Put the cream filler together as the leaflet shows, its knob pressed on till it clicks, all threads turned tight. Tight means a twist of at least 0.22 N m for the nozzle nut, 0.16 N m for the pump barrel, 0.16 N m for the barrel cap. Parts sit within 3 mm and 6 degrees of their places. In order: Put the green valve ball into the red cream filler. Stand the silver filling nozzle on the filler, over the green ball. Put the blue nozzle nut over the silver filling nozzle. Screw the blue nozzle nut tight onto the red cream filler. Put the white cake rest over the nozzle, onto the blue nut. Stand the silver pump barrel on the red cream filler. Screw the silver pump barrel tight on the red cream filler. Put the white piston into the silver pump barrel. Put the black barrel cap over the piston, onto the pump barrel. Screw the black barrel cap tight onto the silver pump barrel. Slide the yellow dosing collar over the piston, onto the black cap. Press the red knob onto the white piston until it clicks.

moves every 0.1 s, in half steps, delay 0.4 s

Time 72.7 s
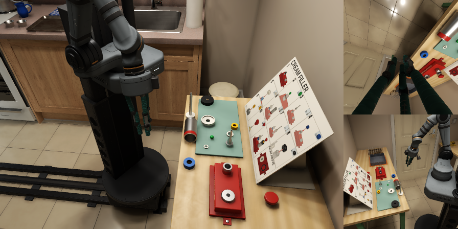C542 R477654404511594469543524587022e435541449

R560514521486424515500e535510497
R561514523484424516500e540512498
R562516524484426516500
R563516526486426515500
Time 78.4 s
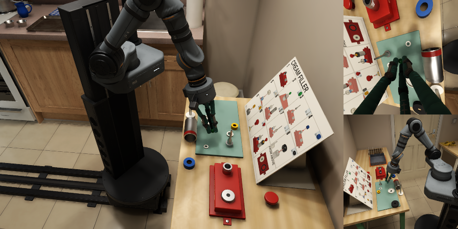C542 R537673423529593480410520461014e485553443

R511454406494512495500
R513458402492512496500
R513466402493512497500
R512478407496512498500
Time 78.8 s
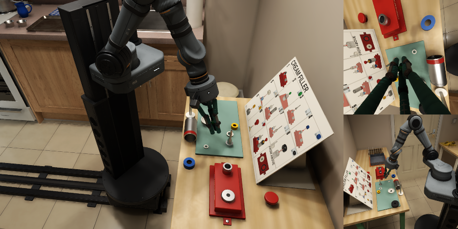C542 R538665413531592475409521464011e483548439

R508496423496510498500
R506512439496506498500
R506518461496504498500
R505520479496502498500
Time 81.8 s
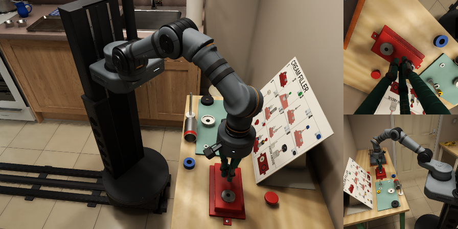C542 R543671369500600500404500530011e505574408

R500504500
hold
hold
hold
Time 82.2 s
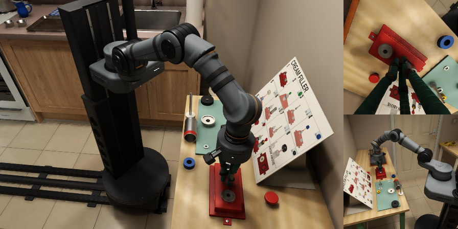C542 R543676368500600500404500530011e506576406

hold
hold
hold
hold
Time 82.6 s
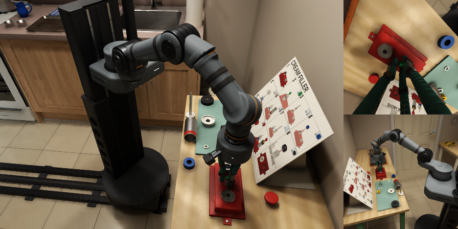C542 R543676368500600500405500530018e506577406

hold
hold
R500500500500500500494
hold
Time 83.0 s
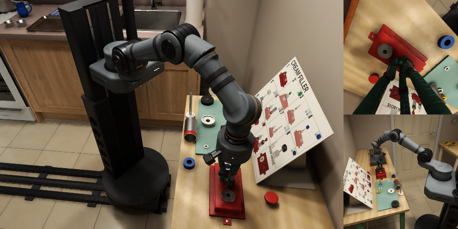C542 R543676368500600500405500530018e506577406

hold
hold
hold
hold
hold
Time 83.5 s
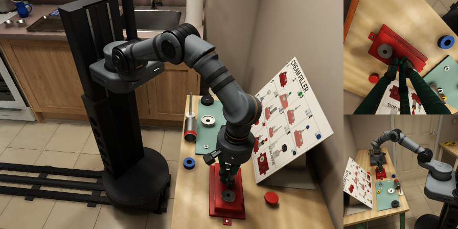C542 R543676368500600500405500530015e506577406

R500496500
R500486500
R500474503
R500462510
R502454520
R505460531
R504478539500500500500
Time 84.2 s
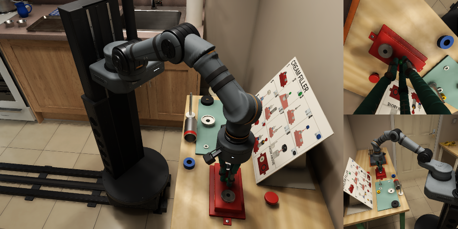C542 R543675368500600500404500530014e506576407

R504498536
R503512528
R502514516
R500512507
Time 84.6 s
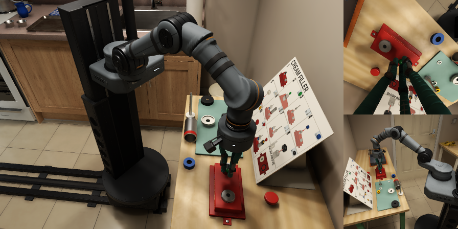C542 R543666372500600500405500530014e505570410

hold
R500502500
hold
hold
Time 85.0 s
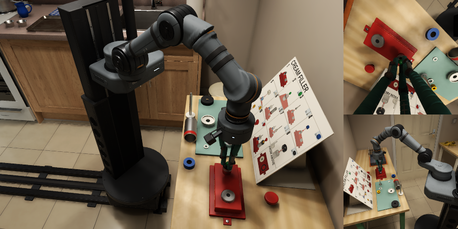C542 R544668378500600499404500530014e505567414

hold
hold
hold
R500500500500500500509
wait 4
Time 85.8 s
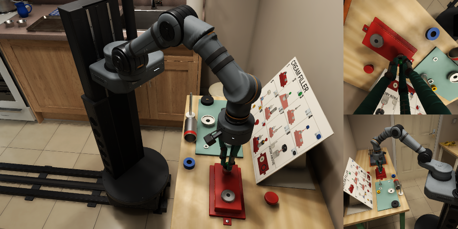C542 R544668378500600500405500530014e505567414

hold
hold
hold
hold
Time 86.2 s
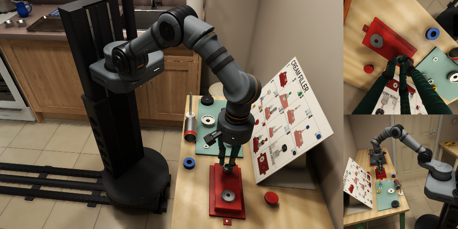C542 R544668378500600500405500530024e505567414

hold
hold
R500498500
R501494502
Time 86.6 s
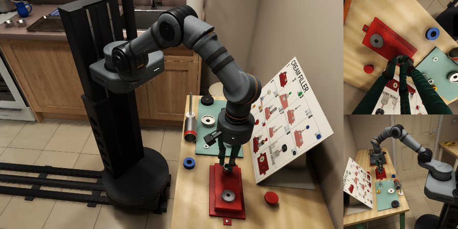C542 R544668378500600500405500530024e505567414

R501484504499502498500
R503476510496504495500
R508468524490508490500
R512462538486512483507
R516462553482518478500
R517464564482522476500
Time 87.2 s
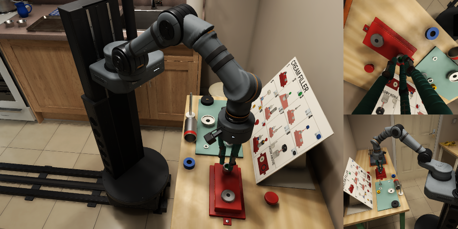C542 R544667379500600499405501530024e504566414

R520468579493524480500
R520474586506526491500
R519484585516526506500
R517496579523524518500
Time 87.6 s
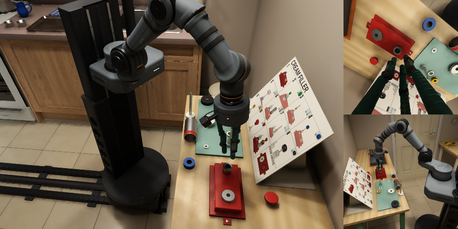C542 R547659386512599488409515538028e498555424

R513512562524520522500
R508526546520514520500
R504530529512510513500
R502528516507506507500
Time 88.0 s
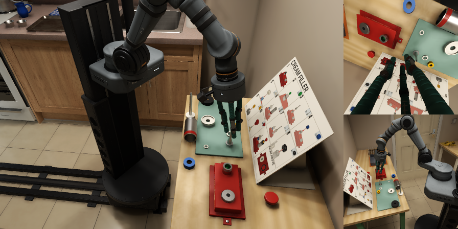C542 R551653404517598486419522554031e496548437

R500518507
R500510503501502502500
R500504500
hold
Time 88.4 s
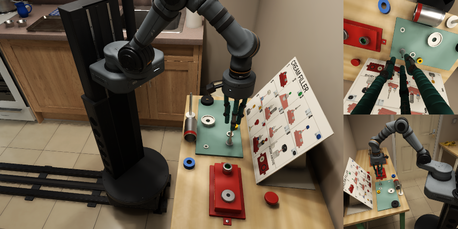C542 R553658415502600498424502565031e506552437

hold
hold
hold
hold
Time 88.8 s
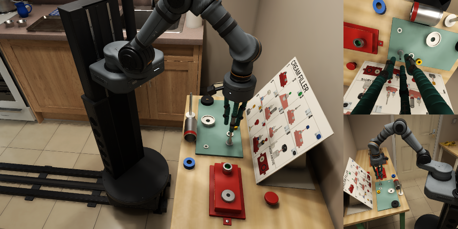C542 R553660416500600500426500567031e508554437

hold
R502512499
R502528499
R502552499
R502568499
R500570500
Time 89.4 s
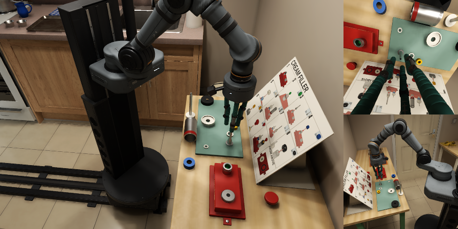C542 R553660416500600500426500567031e508554436

R502560499
R500544500
R500528500
R500512500
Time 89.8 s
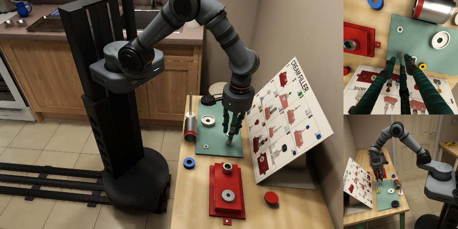C542 R553672415499600500426499567031e513558434

hold
hold
R500500500500500500481
hold
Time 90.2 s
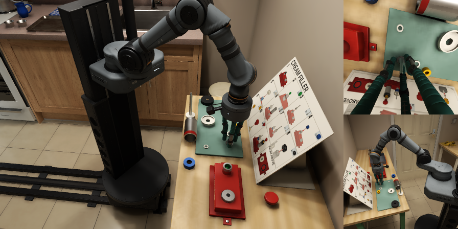C542 R553681415500600500426500567031e517563432

hold
hold
hold
hold
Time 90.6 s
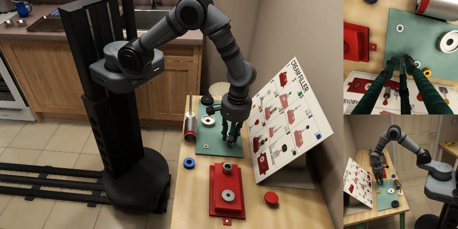C542 R553681415500600500426500567027e517564432

R500498500
R500492500
R500484500
R500470500
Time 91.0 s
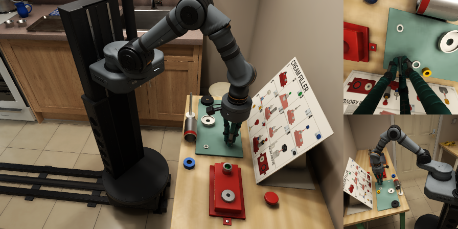C542 R553681415500600500426500567015e517564432

R500462500
R500466500
R500478500
R500490500
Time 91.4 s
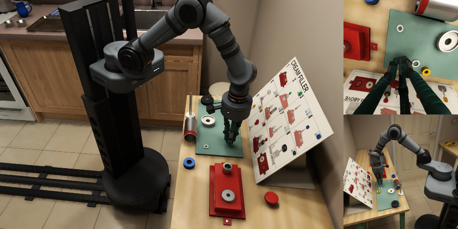C542 R553679415500600500426500567015e516563432

hold
hold
R500498500
R500494500499500498500
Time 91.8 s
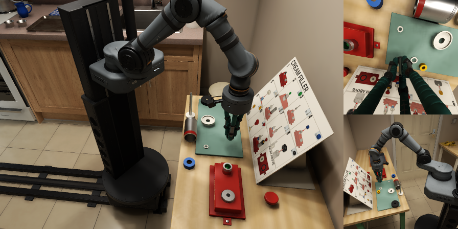C542 R553672415500600500426500567015e514559434

R498486494498502497500
R497476485496506495500
R495468472492512489500
R492464459487516482500
R488460442485522476500
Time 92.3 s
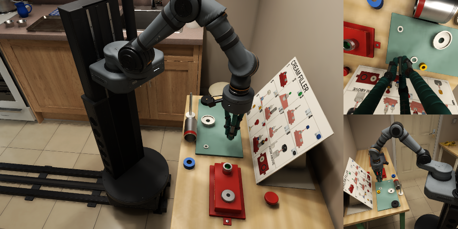C542 R553672415500600500426500567015e513559434

R486460429485526476500
R482462420491530484500
R480466418502532496500
R480476421511532509500
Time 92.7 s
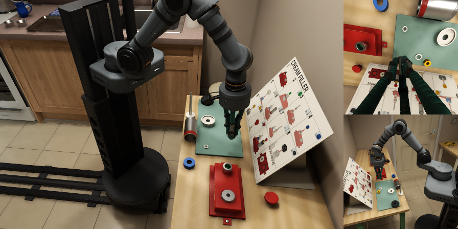C542 R552666409508599493432511572015e506554435

R479490426519528516500
R483506443520522518500
R488520459516516516500
R492526476511512512500
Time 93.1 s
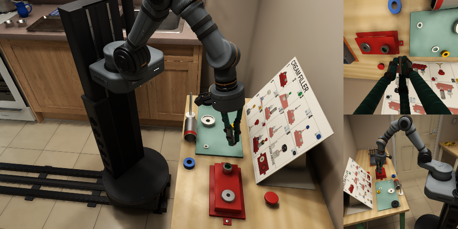C542 R549657393517597485450522584015e497550431

R496526488505508506500
R499518496502504503500
R499510498
hold
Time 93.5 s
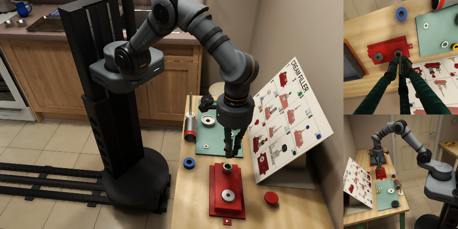C542 R545658380503600497465504593015e502560419

hold
hold
hold
hold
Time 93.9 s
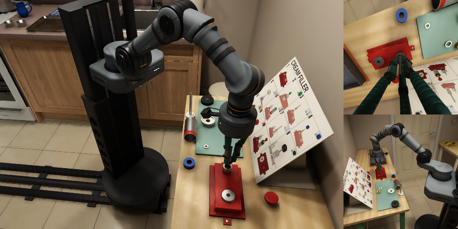C542 R544662379500600500468500595015e505564416

hold
R500508500
R500518500
R500522500
R500520500
R500518500
R500516500
